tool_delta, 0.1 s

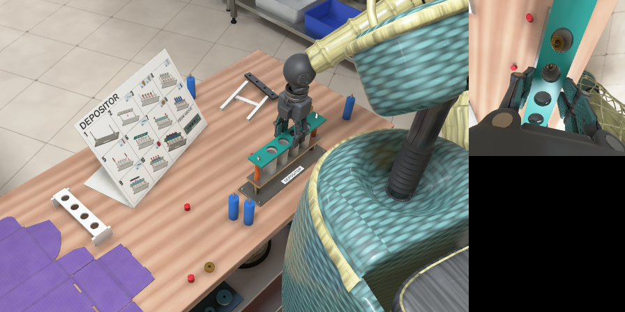R 179 948 1001, -1 100 0, 71 1 -70, 52. Base. Camera 1106, 1 72 69, 100 -2 0

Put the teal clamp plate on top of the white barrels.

R500499497500501501490
